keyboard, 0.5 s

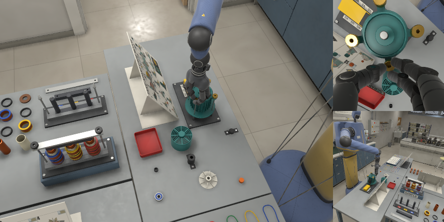R 133 1160 849, 2 100 -1, 76 -2 -65, 4, tips 0 -16 176, 15 14 178, -15 8 177. Base. Camera 1357, 0 83 56, 100 0 0

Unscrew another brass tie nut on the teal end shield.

> s2 q51 x4
